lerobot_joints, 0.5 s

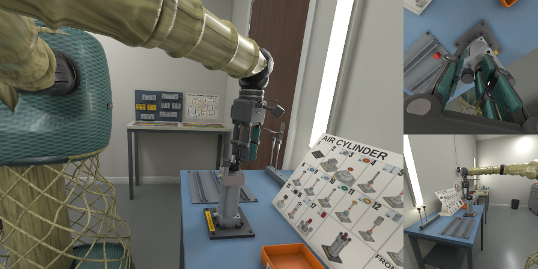R joints 110 68 70 111 97 86 97, 671 -396 217, -1 0 -100, -82 -57 0, 26. Torso joints 713. Base. Camera 471 -862 376, 16 96 -22, 99 -15 6
{"j1.pos": 109.8, "j2.pos": 67.5, "j3.pos": 70.3, "j4.pos": 110.9, "j5.pos": 96.8, "j6.pos": 86.3, "j7.pos": 97.3, "grip.pos": 23, "t1.pos": 712.9, "forward.pos": 0.0, "left.pos": 0.0, "turn_left.pos": 0.0}

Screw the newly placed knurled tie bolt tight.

{"j1.pos": 109.1, "j2.pos": 65.8, "j3.pos": 71.0, "j4.pos": 110.3, "j5.pos": 97.0, "j6.pos": 86.3, "j7.pos": 48.3, "grip.pos": 23, "t1.pos": 711.4, "forward.pos": 0.0, "left.pos": 0.0, "turn_left.pos": 0.0}
